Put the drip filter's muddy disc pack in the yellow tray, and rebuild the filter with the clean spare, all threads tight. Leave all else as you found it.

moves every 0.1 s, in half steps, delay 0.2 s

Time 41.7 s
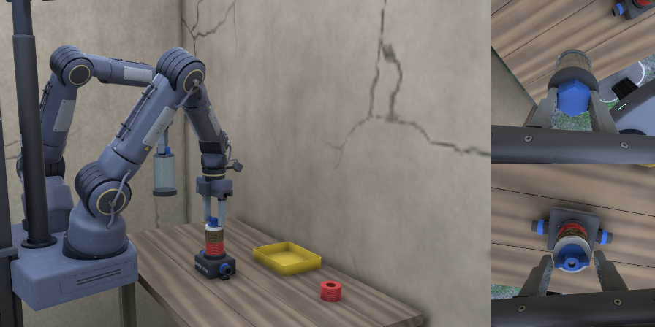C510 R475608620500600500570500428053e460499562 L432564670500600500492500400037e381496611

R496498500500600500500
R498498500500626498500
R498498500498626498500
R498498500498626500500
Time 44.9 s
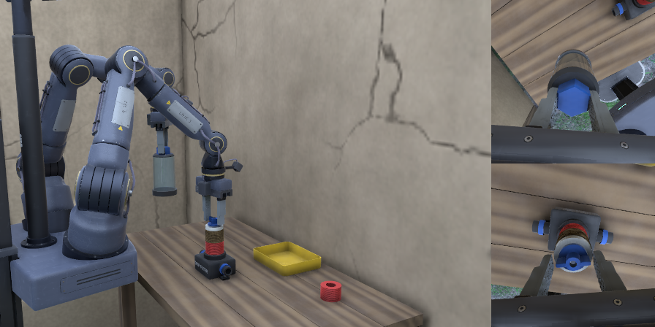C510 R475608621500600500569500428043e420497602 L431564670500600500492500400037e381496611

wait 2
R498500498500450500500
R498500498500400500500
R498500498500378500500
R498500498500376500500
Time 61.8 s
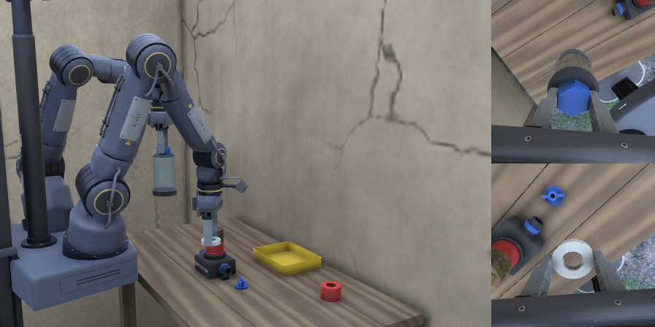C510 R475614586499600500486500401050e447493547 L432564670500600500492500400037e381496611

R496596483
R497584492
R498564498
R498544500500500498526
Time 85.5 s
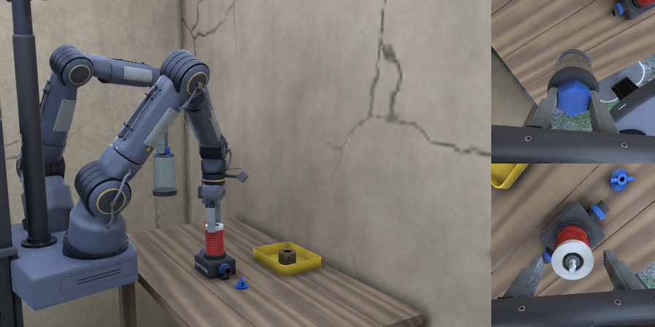C510 R475611621499600500486500401076e462500563 L432564670500600500492500400037e381495611

R538484442
R552504423
R557528418
R552546423
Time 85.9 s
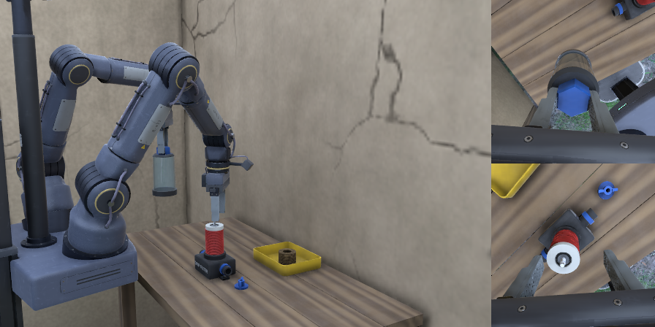C510 R480602614500600500486500401076e457497555 L431564670500600500492500400037e381495611

R543570434
R533584451
R522598464
R512598477
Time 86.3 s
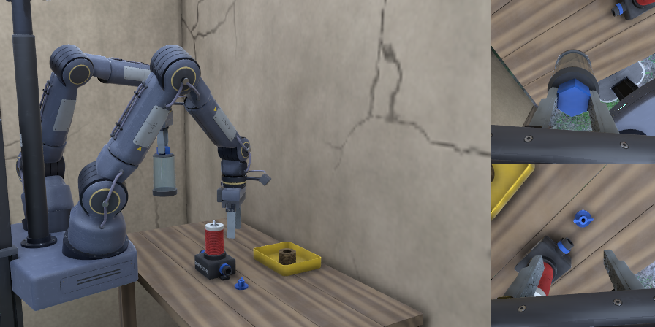C510 R491611598499600500486500401076e460499550 L432564670500600500492500400037e381495611

R505588488
R502568496
R498536500
hold
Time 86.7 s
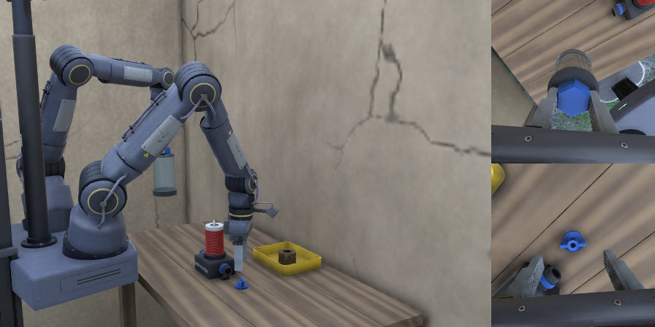C510 R495632593499600500486500401076e472509555 L432564670500600500492500400037e381495611

hold
R498498500
R498504500
R498528500
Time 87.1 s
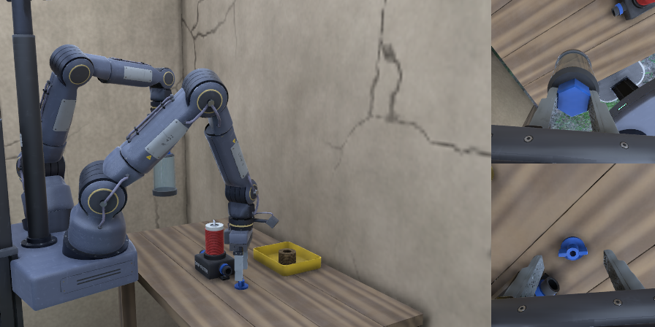C510 R495637593499600500486500401076e474511557 L432564670500600500492500400037e381495611

R496550500
R496542500
R498514500
R498500500
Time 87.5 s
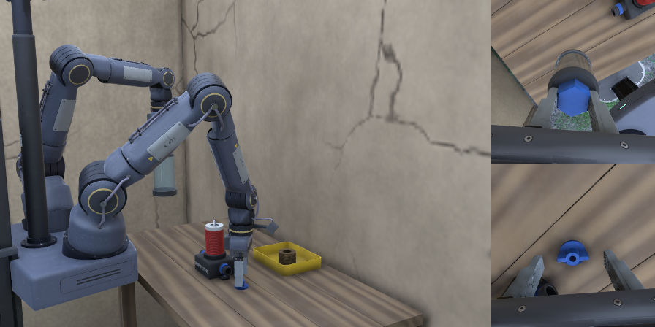C510 R495642592499600500486500401076e477515559 L432564670500600500492500400037e381495611

R498498500500500500460
R498498500500500500460
R498498500500500500460
R498498500500500498462
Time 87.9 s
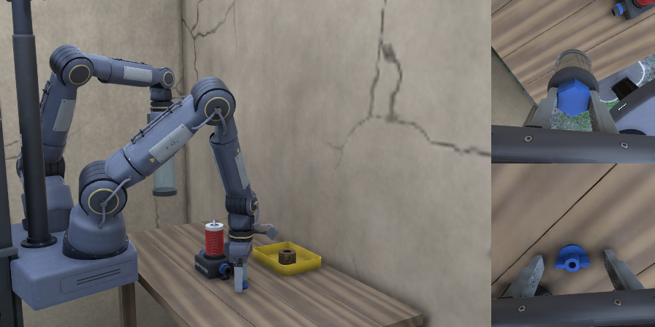C510 R495644592499600500486500401076e479516560 L432564670500600500492500400037e381495611

hold
hold
hold
hold
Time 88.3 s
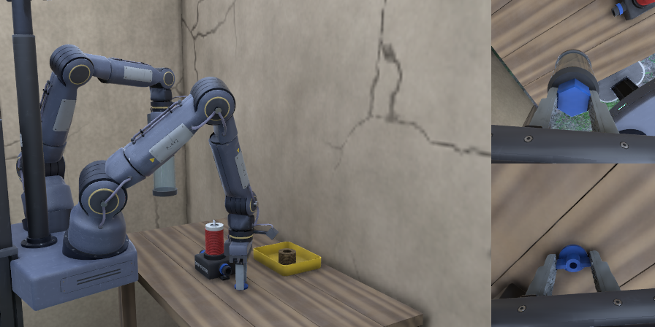C510 R495645592500600500486500401041e478516560 L432564670500600500492500400037e381495611

hold
hold
R496468502500488500500
R496438502500476500500
R496412504500466500500
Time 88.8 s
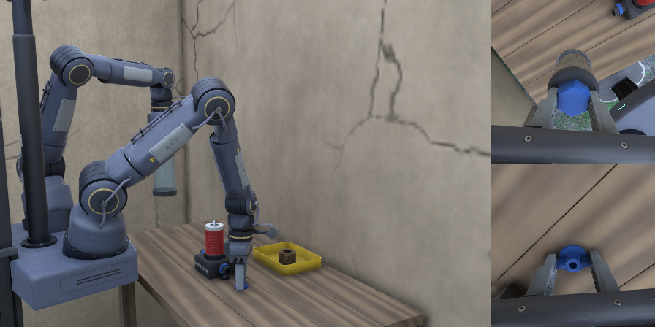C510 R495644592500600500486500401041e478516560 L432564670500600500492500400037e381495611

R493400507500460500500
R488396515500456500500
R482400520500456502500
R475404531500458502500
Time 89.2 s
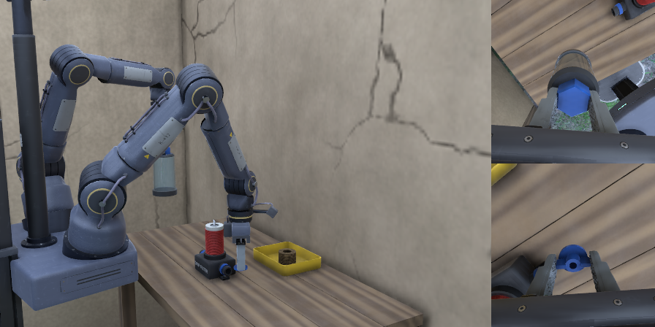C510 R494628593500600500508500400041e470507552 L432564670500600500492500400037e381495611

R467408543500456500500
R458426556500456500500
R448442569500456500500
R441462578500456500500
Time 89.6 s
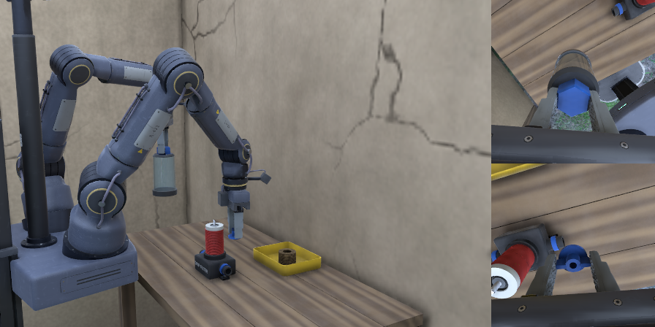C510 R491611598500600500535500406041e460500547 L432564670500600500492500400037e381495611

R441482580500458500500
R453504565500462500500
R467518545500470500500
R482516520500484500500
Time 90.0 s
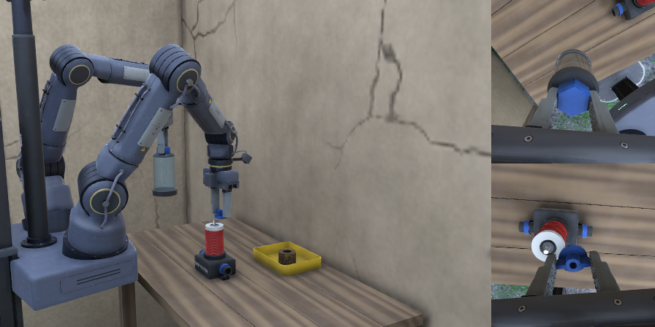C510 R479600615500600500565500424041e459499552 L432564670500600500492500400037e381495611

hold
R498498500502500500500
R498498498
hold
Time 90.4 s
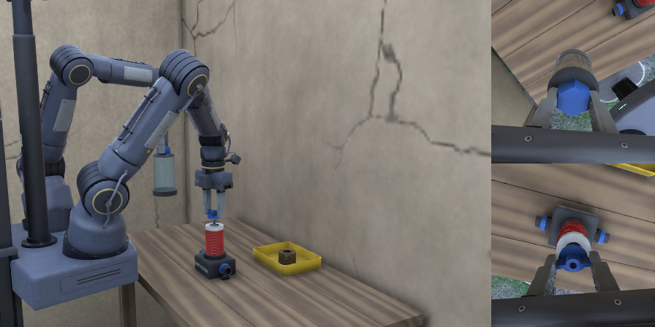C510 R475603621500600499575499434041e463501557 L432564670500600500492500400037e381495611

R498502500
R500512500
R498524500
R498526500
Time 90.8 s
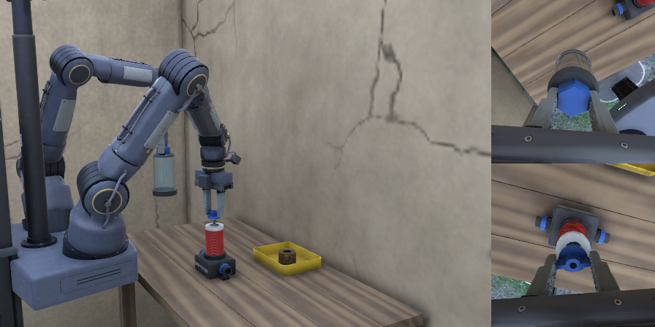C510 R475603621500600500575500434041e463501556 L432564670500600500492500400037e381495611

R498522500
R498512500
hold
hold
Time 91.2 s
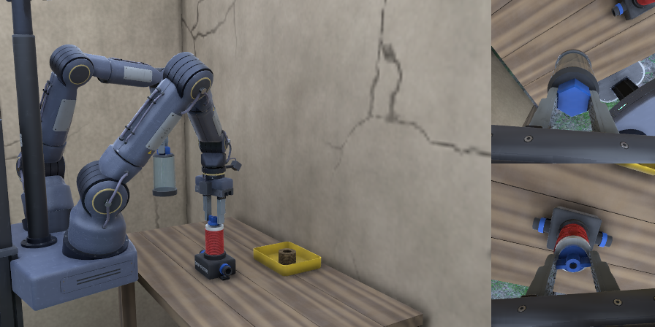C510 R475608621500600500575500434041e465503558 L432564670500600500492500400037e381495611

R498504498500546500500
R498504498500594500500
R498504498498618500500
R498504500498620500500
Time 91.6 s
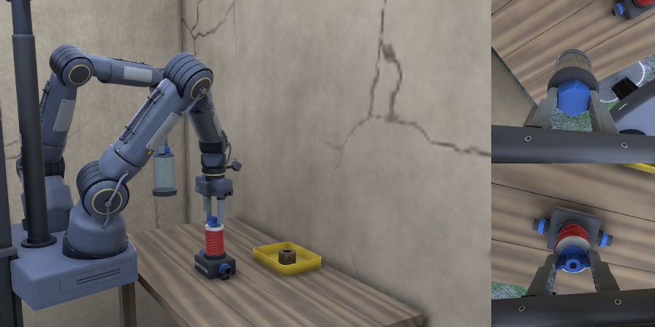C510 R475608621500600500568500427041e465502559 L432564670500600500492500400037e381495611

R498504500500620500500
R498504500500620500500
R498504500500622500500
R498504500500620500500
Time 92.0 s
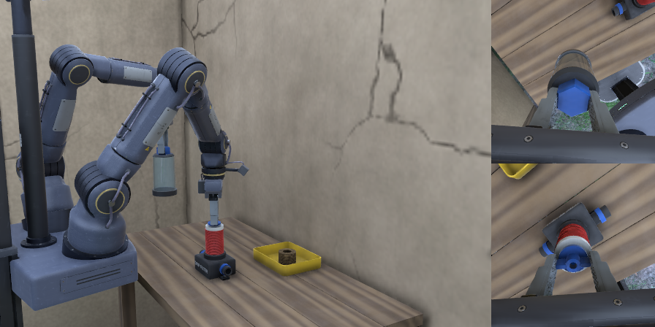C510 R475608621500600500491500400041e461500562 L431564670500600500492500400037e381495611

R498504500500618500500
R498504500500618500500
R498504500500620500500
R498504500500622500500
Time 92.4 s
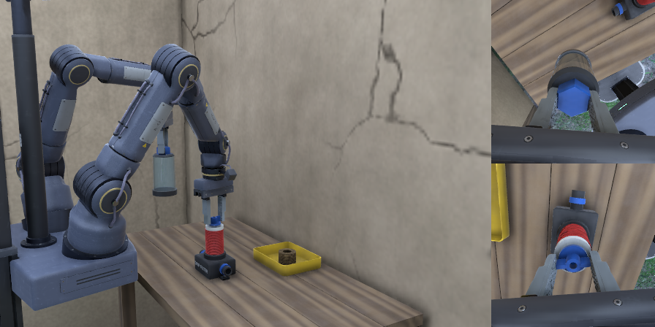C510 R475608621500600500419500441041e457497565 L432564670500600500492500400037e381495611

R498504500500622500500
R500504500500622500500
R500504500500622500500
R500504500500618500500
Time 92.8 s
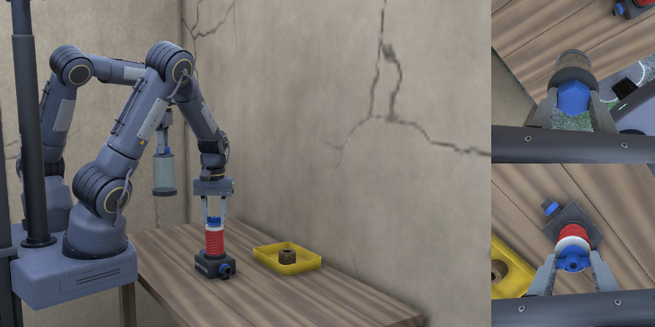C510 R475608621500600500402500522041e453495568 L431564670500600500492500400037e381495611

R500504500500620500500
R500502500500620500500
R500502500500618500500
R500502500500622500500
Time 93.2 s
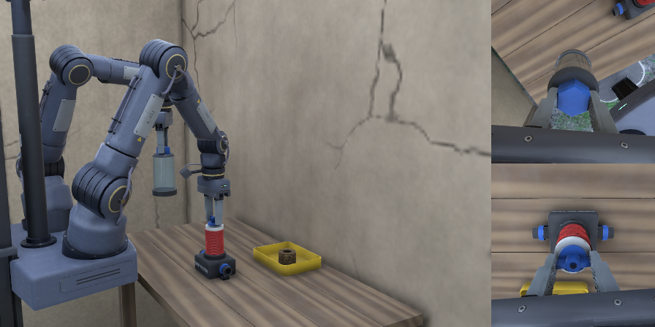C510 R475608621500600500453500588041e449494572 L431564670500600500492500400037e381495611

R500502500500624500500
R500502500500620500500
R500502498500618500500
R500502498500622500500
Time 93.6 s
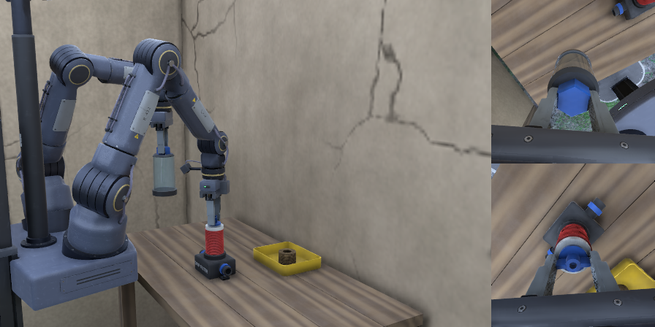C510 R475608621500600500535500594041e444492577 L431564670500600500492500400037e381495611

R500500498500620500500
R500500498500620500500
R500500498500620500500
R500500498500622500500
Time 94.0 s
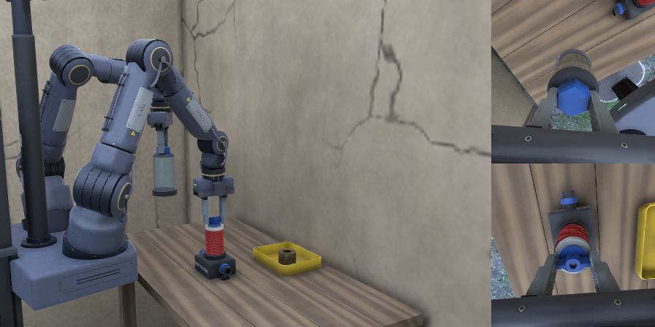C510 R475608621500600500593500537041e438492582 L431564670500600500492500400037e381495611

R498500498498620500500e454510553
R498500498498614500512e436518574
R498500498500574500500
R498500498500528500500e477510530
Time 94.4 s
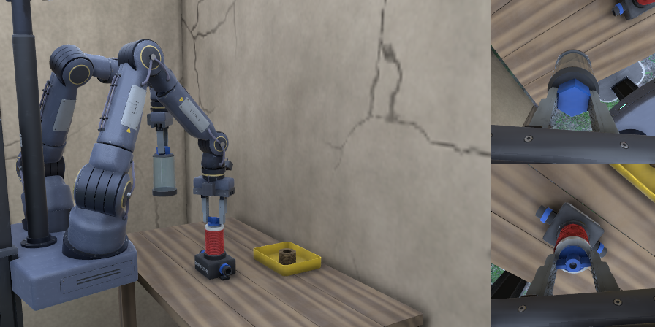C510 R475608621500600500593500464041e431492590 L431564670500600500492500400037e381495611

L498498498
hold
hold
hold
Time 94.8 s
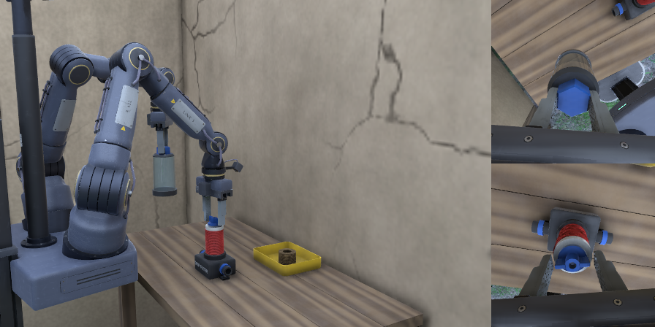C510 R475608621500600500570500428052e424494598 L431564670500600500492500400037e381495611

hold
R498498500500452500500
R498498500500402500500
R500498500500376500500
R500500498500376500500
R498498500500372500500
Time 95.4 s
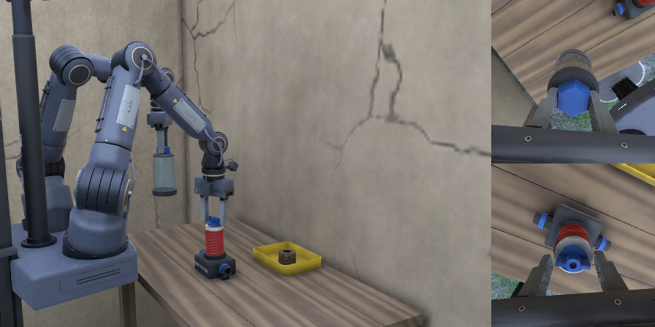C510 R475608621500600500590500455053e427493595 L431564670500600500492500400037e381495611

R496498500500376500500
R498498500502374500500
R498500498502376500500
R498498498500374500500
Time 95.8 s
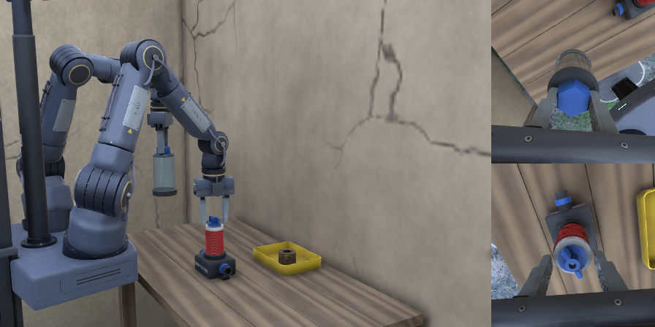C510 R475608621500600499590500543053e435492586 L431564670500600500492500400037e381495611

R498498500500374500500
R498498500500378500500
R498500500500376500500
R498500500500378500500
